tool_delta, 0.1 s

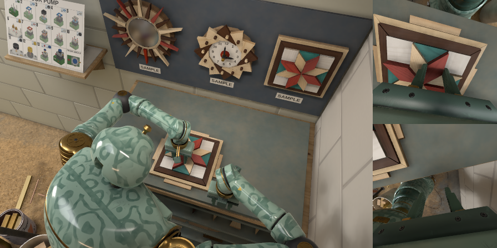R 140 1024 419, 0 100 0, 95 0 -31, 48. L -18 1058 634, 0 100 0, -95 0 31, 38. Base. Camera 1136, 1 79 61, 100 -1 0

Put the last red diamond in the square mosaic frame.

R500500500500500500540 L501500500499500500510 B500500500
